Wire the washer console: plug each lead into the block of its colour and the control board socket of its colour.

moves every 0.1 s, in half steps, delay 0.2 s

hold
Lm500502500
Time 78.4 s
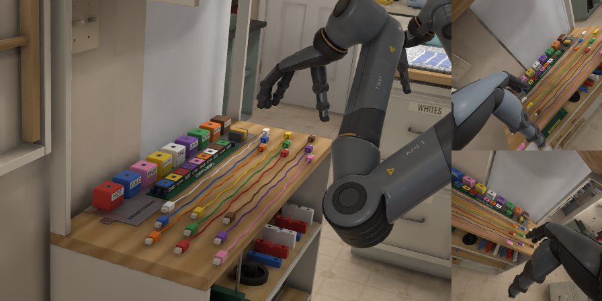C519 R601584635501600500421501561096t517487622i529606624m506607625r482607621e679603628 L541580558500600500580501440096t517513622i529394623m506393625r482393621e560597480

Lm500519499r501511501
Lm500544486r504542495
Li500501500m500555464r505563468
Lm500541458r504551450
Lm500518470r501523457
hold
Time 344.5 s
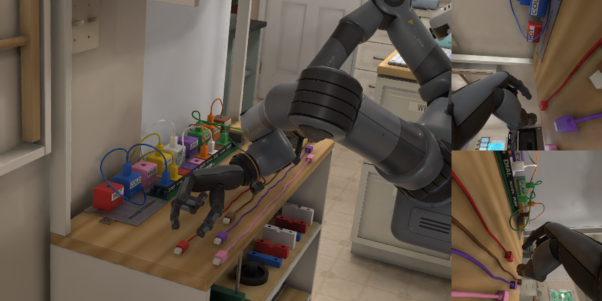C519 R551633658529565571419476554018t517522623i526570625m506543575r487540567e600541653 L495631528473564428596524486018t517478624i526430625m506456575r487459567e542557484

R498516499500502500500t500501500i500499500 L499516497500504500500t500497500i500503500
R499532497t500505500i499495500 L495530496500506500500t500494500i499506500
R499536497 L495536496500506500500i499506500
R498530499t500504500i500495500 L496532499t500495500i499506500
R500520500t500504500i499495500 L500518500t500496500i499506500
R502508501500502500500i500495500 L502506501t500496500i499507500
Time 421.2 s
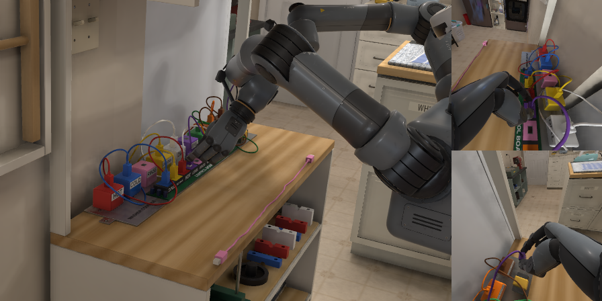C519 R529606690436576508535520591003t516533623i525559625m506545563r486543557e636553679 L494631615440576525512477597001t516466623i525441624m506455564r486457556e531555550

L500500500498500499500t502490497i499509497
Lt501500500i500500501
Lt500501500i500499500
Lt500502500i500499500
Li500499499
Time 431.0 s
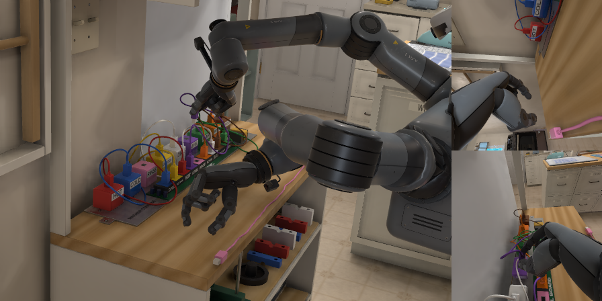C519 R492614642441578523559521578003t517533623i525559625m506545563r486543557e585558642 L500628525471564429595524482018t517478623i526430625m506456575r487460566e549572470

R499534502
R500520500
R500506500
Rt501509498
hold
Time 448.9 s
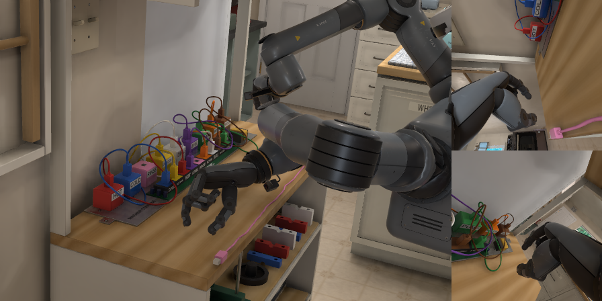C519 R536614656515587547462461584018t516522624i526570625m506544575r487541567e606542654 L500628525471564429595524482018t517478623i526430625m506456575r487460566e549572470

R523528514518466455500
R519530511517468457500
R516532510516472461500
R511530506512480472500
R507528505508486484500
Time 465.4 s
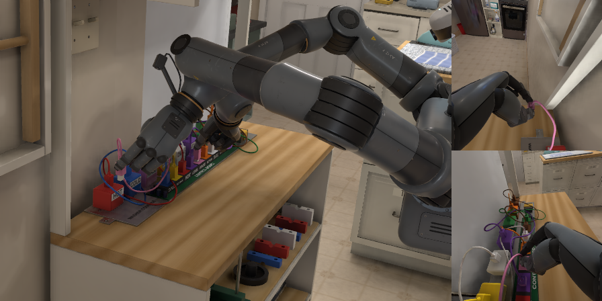C519 R497628622441577524559521578000t517538623i524553624m506544568r487542561e572556640 L464606535440576525515480597002t517467623i525441624m506455564r486457557e548559478

R496532505t501505499
R499532504
R499528502m500500501r500499501
R499528497 L496502501
R498528495499498496500
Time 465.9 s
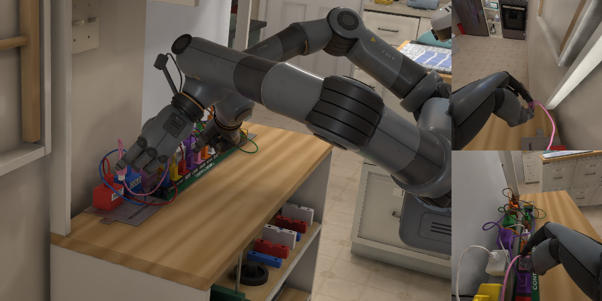C519 R497629623441577525559521578000t516537623i524550623m506544569r487542561e571557640 L465606535440576525515480597002t517467623i525441624m506455564r486457557e548559478

R496526494
R496524494
R496514494
R497502497
R497500497 L496502499
hold
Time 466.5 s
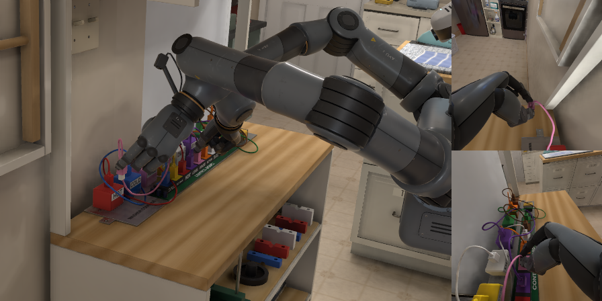C519 R497629623441577525559520578000t516537623i524552623m506544570r487541562e571556640 L464606535440576525515480597002t517467623i525441624m506455564r486457557e548559478

hold
R498504499
Rm500500499 L499502502
Rt501499500i500501500m500500501r500500501
Rt501491500i501510501m500500503r500500503
Rt501485501i502516502m500500505r500500504
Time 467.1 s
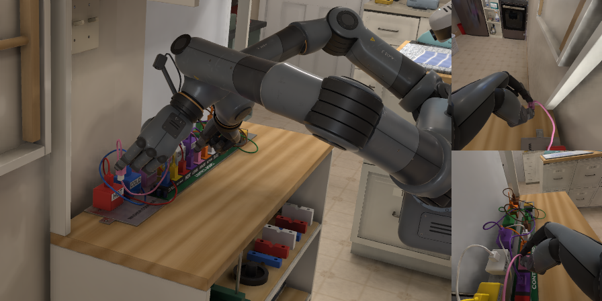C519 R497629622442577524559520578000t516538623i524553624m506544569r487541562e571556640 L464606535440576525515480597002t517467623i525441624m506455564r486457557e548559477

Rt500486501i501516501m500500504r500500504
Ri501509500
Ri500503500
hold
hold
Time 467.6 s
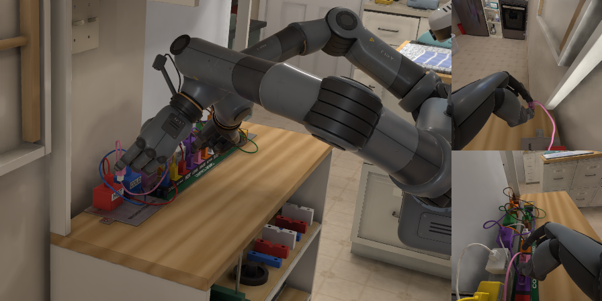C519 R497630622442578524559520578017t517523624i526570625m506544574r487540567e571557640 L464606535440576525515480597002t517467623i525441624m506455564r486457557e548559478

R502498501
hold
R503494499
R504492499
R516486497
R533482497 L501498504
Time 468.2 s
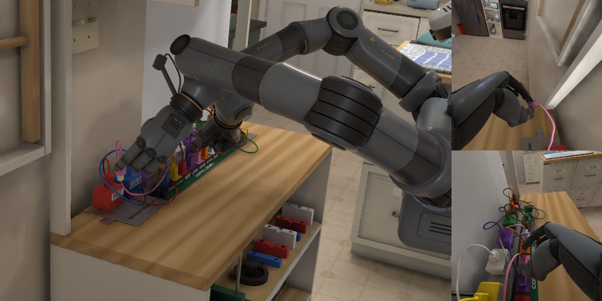C519 R497629622442578524559520578018t517522624i526570625m506544574r487541567e571556640 L464606535440576525515480597002t517467623i525441624m506455564r486457557e548559478

R555472506 L507494530
R572464519 L515490560
R584458540500496500500e569454556 L523486593e476478564
R587456560500490500500e588456571 L524482612e474476582
R582454575501486498500e603470582 L525480621499500502500e472480592
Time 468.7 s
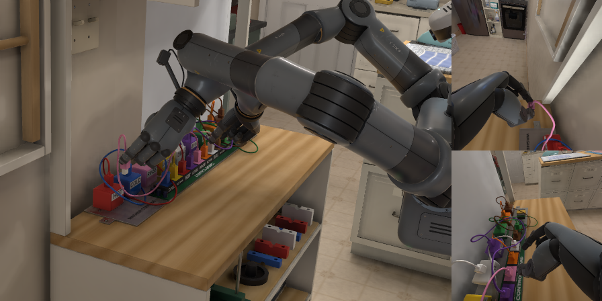C519 R512620626441577523557520579018t517522624i526570625m506544574r487541567e582547649 L467605547441577525515480597002t517467623i525441624m506455564r486457557e544556486

R573456587501486498500e612486586 L526480626e476486600
R560458595501484498500 L523486627500502500500e481492603
R549458602501482498500 L520490624e486498605
R536460608501482498500 L516508612
R525464610500482500500 L513526598502502501500
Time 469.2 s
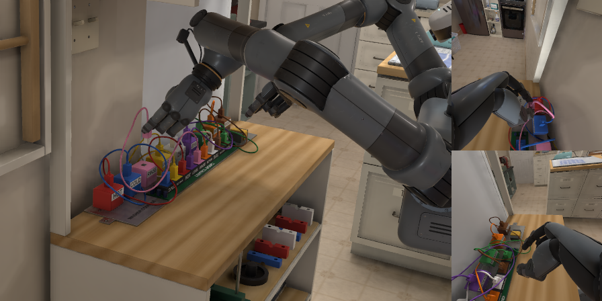C519 R529609646438577515546520586018t517522624i526570625m506544574r487541567e606544667 L472601577441577525515480597002t517467623i525441624m506455564r486457557e539553507

R512470604502482501500 L506542561
R504474592502484501500 L502546526
R498480571502486501500 L499530504
R495486551502490501500
R497492527 L501500498
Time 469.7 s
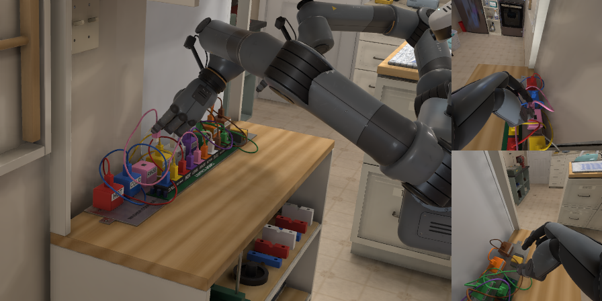C519 R533601673436577504531521593018t517522624i526570625m506544574r487541567e634557683 L475609595441577526516480597002t517467623i525441624m506455564r486457557e536557526

R499496508
R500498500 L500498500
R500500500
R503502497501500498500 L499500502
R518508485504496495500 L493504502
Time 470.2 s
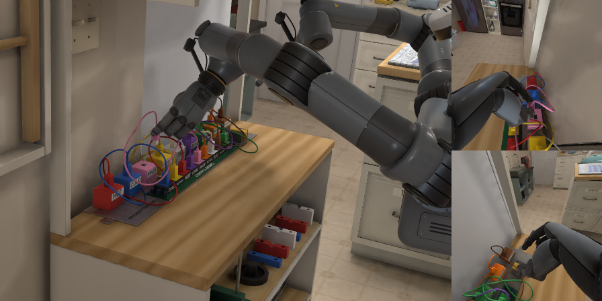C519 R533599678436576503528520594018t517522624i526570625m506544574r487541567e638561684 L475610595441577526516479597002t517467623i525441624m506455564r486457557e536557526

R533512471508492488500 L487508502500498500500
R542516466514486477500 L487516500
R542518464520478467500 L489522500499496502500
R537518466524474462500e492482493 L491526501
R531520471525474458500 L493528502500496500500
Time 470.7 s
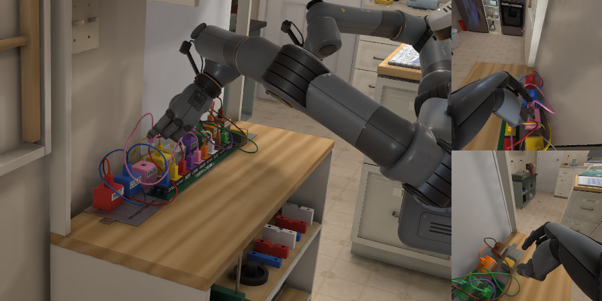C519 R540602673445584505522509597018t517522624i526570625m506544574r487541567e640562684 L472612595441577525515479597002t517467623i525441624m506455564r486457557e535559528

R529520472525474458500 L498526499
R526522473525474458500 L500524500t502480493i498519492
R523520476525472460500 L500520500
R522520478525472460500 L500516500
R522522478525474458500
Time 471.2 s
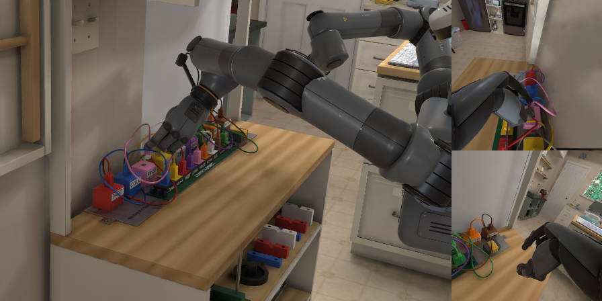C519 R550609665480596518491480598018t517522624i526570625m506544574r487541567e634555682 L471619595440576524512479597001t514466623i525441624m506455564r486457557e534562530

R521524478525474458500
R518526479525474460500
R517526481525474460500e460470475
R517528481525472460500 L500500500
R519530481525472460500
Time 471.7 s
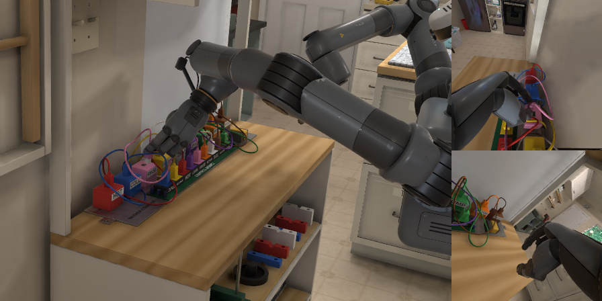C519 R556615660507593537460468586018t517522624i526570625m506544574r487541567e626550678 L471620595440576524512480597001t513466622i525442624m506455564r486457557e533563530

R519534483527474461500
R518536485527474461500
R516540484524476462500
R516540484520478467500
R517540489512486479500
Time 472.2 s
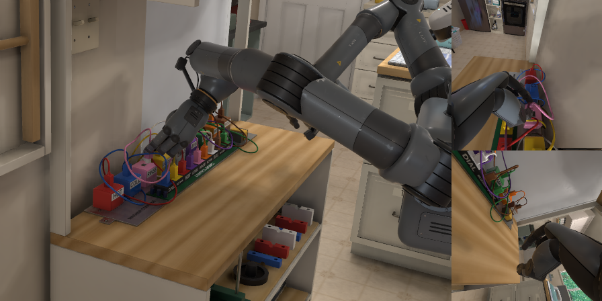C519 R562623657526574563429471564018t517522624i526570625m506544574r487541567e612544670 L471621595440576524512480597001t513466622i525442624m506455564r486457557e533563530

R515538493506492489500
R510524495
hold
hold
hold
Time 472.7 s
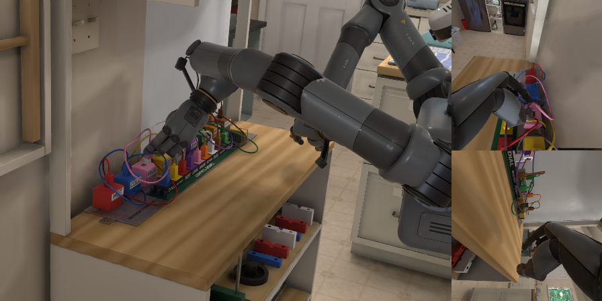C519 R566632655529564571419476554018t517522624i526570625m506544574r487541567e600545665 L471621595440576524512480597001t513466622i525442624m506455564r486457557e533563530

hold
L494500506505488498500
L485502512513478494500
L487508514513478494500
L490512509510486497500
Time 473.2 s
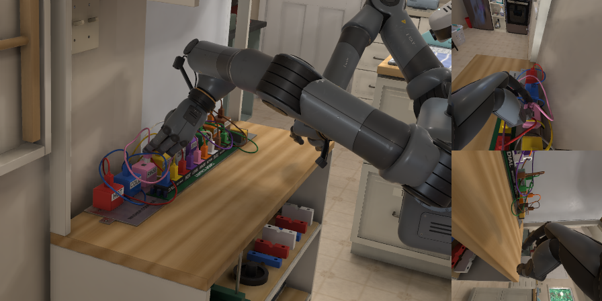C519 R566631654529564571419476554018t517522624i526570625m506544574r487541567e600545665 L470621597440577522504475597001t513466622i525442624m506455564r486457557e533565533

R500500500 L495510502504494499500
L498508499
L500508500500498500500
L500508500503498499500
L499508497505498498500
